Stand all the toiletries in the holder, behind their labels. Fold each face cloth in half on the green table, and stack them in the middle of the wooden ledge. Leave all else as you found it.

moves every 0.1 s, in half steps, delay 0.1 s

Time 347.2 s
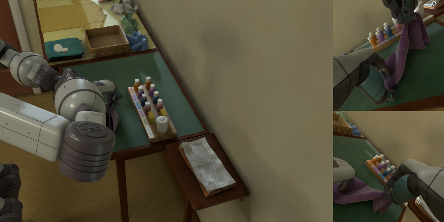C542 R450748525513599509572485567000t521552653i530572656m506572652e459665396 L422776548504600503414505449046t522474653i530409655m506406654e318749614

L486500490m500501500e495502495
L488502492i500496500
L491502494
hold
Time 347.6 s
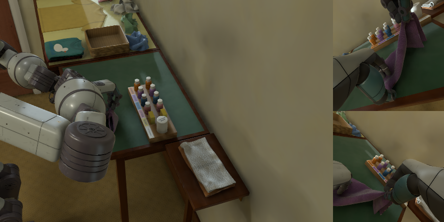C542 R450748525513599509572485567000t521552653i530572656m506572652e459666396 L419776545504600503414505449048t522475653i530407655m506407655e317750614

L498500498
Lm500502500
Li501501500
hold
Li501502500
L498502500502500500500t500497501i500503500m500504500
L498502498504500497500t500496501i499505500m500506500
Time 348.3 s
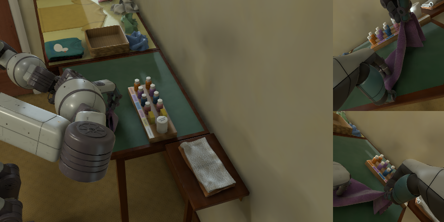C542 R450748525513599509572485567000t521552653i530572656m506572652e459666396 L418775545504600503414505449047t522476653i530407655m506408655e317750614

L496502499504500497500t500496500i499505500
L494502499502500498500t500495500i500505500m500506500
L492502502502500498500t500495500i500505500m500506500
L492502502i500506500m500506499
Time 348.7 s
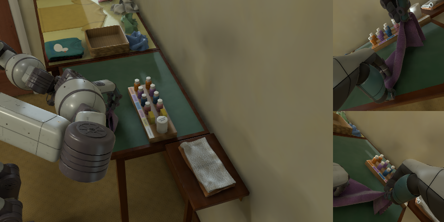C542 R450748525513599509572485567000t521552653i530572656m506572652e459666396 L418776545506600505414508449038t522471653i530412655m506412655e316750613

L492502500502500500500t500496500i500506500m500507499
L494502499t500495500i500506500m500507499
L496502501502500498500i500507500
Lt499496500i500507500m500505500
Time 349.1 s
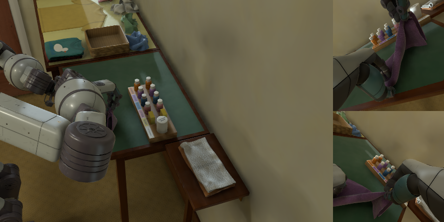C542 R450748525513599509572485567000t521552653i530572656m506572652e459666396 L417776545508600506414510449025t522465654i530418655m506420655e315749614

L500502502502500498500t499495500i500508499m500505500
L503502504502500498500t500495500i500508499m500505500
L505502503504500497500t500495500i500508499m500506500
L505502503504500497500t500495500i500507500m500506500
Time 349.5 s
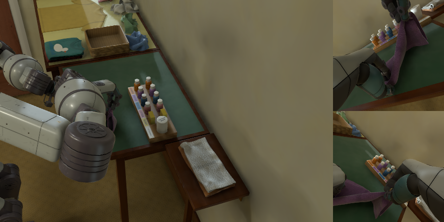C542 R450748525513599509572485567000t521552653i530572656m506572652e459666396 L417776546509599507415512449016t521460654i530425655m506424655e314749614

L504502501503500495500t500495500i500506500m500506500
L502502502505500495500t500494499i500507499m500506499
L502502502505500495500t500494499i500508499m500507499
L505502503505500495500t500493499i500508499m500507499
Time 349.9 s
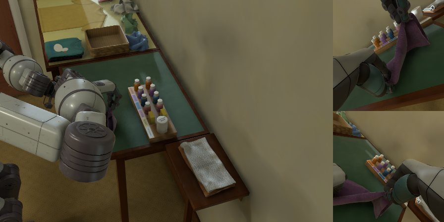C542 R450748525513599509572485567000t521552653i530572656m506572652e459666396 L418776546512599511415516450007t522457654i530430655m506429655e314749614

L505502503503500495500t500498499i500502499
L505502503503500495500m500507499
Lt500495499i499502499m500504499
L505504503502500498500t500488497i499509498m501503498
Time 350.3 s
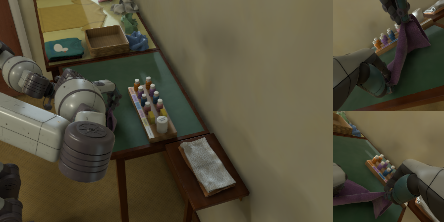C542 R450748525513599509572485567000t521552653i530572656m506572652e459666396 L419775547516598513416520450005t522459654i530432655m505434655e314749614

Lt501481495i499513496m501504497
Lt502477492i499515494m501506496
hold
hold
Li500514495
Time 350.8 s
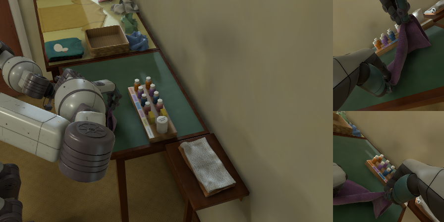C542 R450748525513599509572485567000t521552653i530572656m506572652e459666396 L419775547516598513416521450001t522457654i529434655m506435654e314749614

L500502502
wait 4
L500500502
L503498504
R502498500 L503494506
R504496499 L503490507e508490511
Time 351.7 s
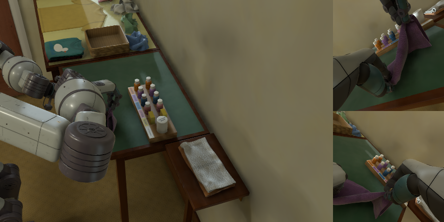C542 R450748525513599509572485567000t521552653i530572656m506572652e459666396 L419775547516598513416521450001t522456654i530434655m506435654e313749614

R506496499 L504484509500502500500e509488515
R506494499 L504478511
R506496497 L504476511500502502500t501479493
R506492497502500498500 L507470515500502502500
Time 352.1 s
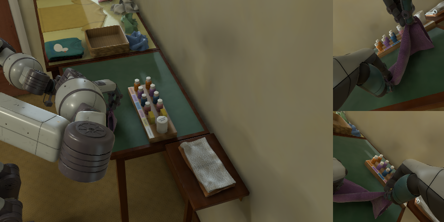C542 R452747525513599509572485567000t521552653i530572656m506572652e459665395 L420771550516598513415521451001t522456654i530434655m506435654e315747617

R507492497 L509466517498504502500
R508490498502500498500 L510464519
R508488500502502498500 L512464520500504500500
R506490499504504497500 L512466520502506498500e511476524
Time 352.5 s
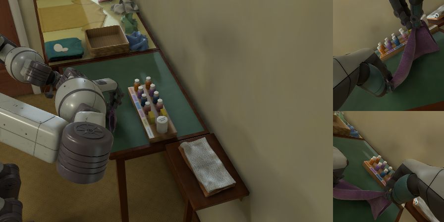C542 R453745525514599510572483567000t521552653i530572656m506572652e458664394 L421765553515598512414519453001t522456654i530434655m506435654e317745619

R506490499503504495500 L514464522502506498500
R506490501501504496500 L516464521502506498500
R507490503501504496500e503496507 L518468521502506498500
R507488503503504495500e503494506 L521470523502506498500
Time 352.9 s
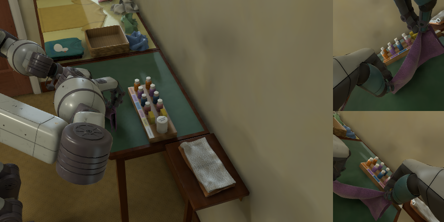C542 R454743525517598511574480565000t521552653i530572656m506572652e458664394 L425758557518598512413521457001t522456654i530434655m506436654e319741624

R507488503503506495500 L521470524503506495500
R507488503503506493500 L523472522503508493500
R507488505504508491500 L523472522504510491500
R507492505506508491500 L525476522504510491500
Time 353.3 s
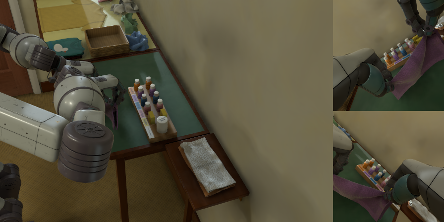C542 R456741525521597512575476561000t521552653i530572656m506572652e459664395 L429752561521597514411525461001t522456654i530434655m506436654e320737628

R505494507506508491500 L525478522506510491500e495470527
R507494507504508489500 L527480523506510489500e495468527
R509492506504508489500 L529480523506510489500e493470526
R510496508506510489500 L529486523504510489500
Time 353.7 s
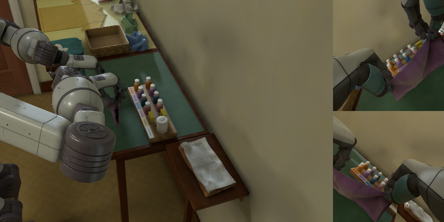C542 R458739527529594515577468555000t521552653i530572656m506572652e459667398 L435747566530594516411533470000t523456654i530434655m506436654e319730634

R510496510506510489500 L531486523504510487500
R510502510506512487500 L530490521506512487500
R512500510506510487500 L530490521506512487500
R510502508504510487500 L528494519504510487500
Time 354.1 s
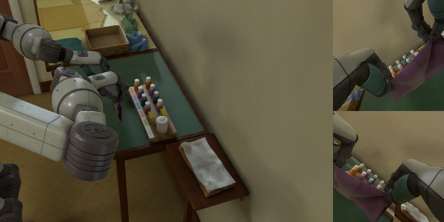C542 R461738529538591516577459548000t521552653i530572656m506572652e460672402 L442745571538591517412542478000t523455654i530434656m506436654e317726638

R509500506504508489500 L523494516504508489500
R505500507504508491500 L519496513502508491500
R505500505502506491500e504508520 L516498511502506491500
R505502503501506494500 L514500510503504493500
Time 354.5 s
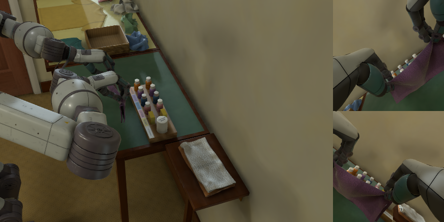C542 R462738530545588516577453543000t521552653i530572656m506572653e461675406 L447744573545588517414547483000t523455654i530433656m506436654e315723640

R505500503501504496500 L509500504501504496500
R500502502502502498500 L507500503
R500500502 L502500502500502498500
hold
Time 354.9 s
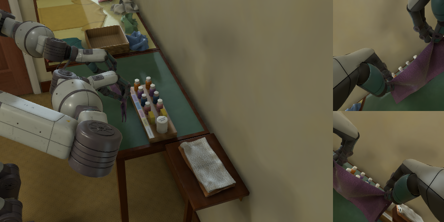C542 R463738531547587516577451541000t521552653i530572656m506572653e461676407 L448743574547587517414549485000t523455654i530433656m506436654e315722640

L500500500
hold
hold
hold
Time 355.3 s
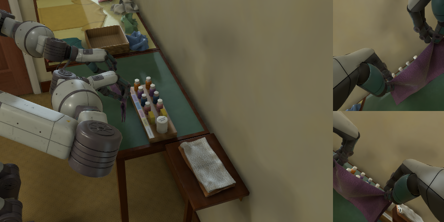C542 R463738531547587516577451541000t521552653i530572656m506572653e461676407 L448743574547587516414550485000t523455654i530433656m506436654e314722640

hold
hold
hold
hold
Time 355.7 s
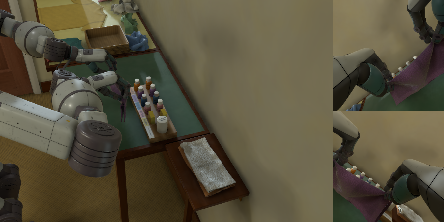C542 R463738531547587516577451541000t521552653i530572656m506572653e461676407 L448743574547587516414550485000t523455654i530433656m506436654e314722640

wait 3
R502502502 L502502502
R506504501 L504504501e504500501
R511508502 L509510502e506502501
R513512504500500498500 L513514506502500498500e506504499
R515518505 L520518506e505508495
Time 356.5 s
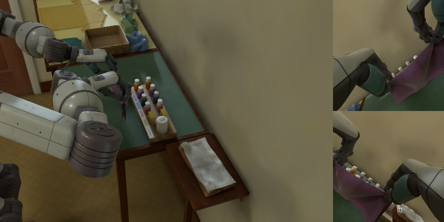C542 R464740531547587516577451541000t521552653i530572656m506572653e461677407 L450745575547587516414550485000t523455654i530433656m506436654e315723640

R515522505502500498500 L520520506e505510493
R515526503502500498500 L517524505e502510491
R509528502 L511526504e498510492
R498528500 L502526502e493508493
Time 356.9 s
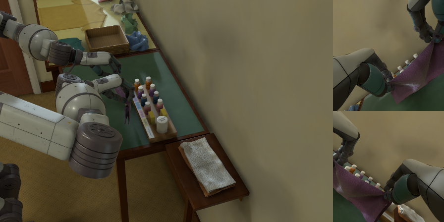C542 R467744532549586516576449541000t521552653i530572656m506572653e461679408 L453749576548586517415550486000t523455654i530433656m506436654e316725638

R489528496 L493528497e489508494
R482528493500500502500 L485526495e485506497
R476530490 L480526494498500500500e483504497
R472530491498500502500 L476526492498500502500e481504497
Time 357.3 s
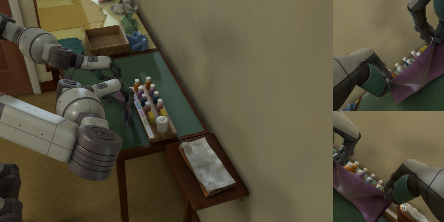C542 R466749531548586517576449541000t521552653i530572656m506572653e460681408 L452754575548586517415551486000t523455654i530433656m506436654e314726638

R472526491 L474526491e481502496
R472528491498500502500 L474526491500500502500
R471528489e494516503 L474522491500500502500
R471526489498500502500e497516505 L476522490
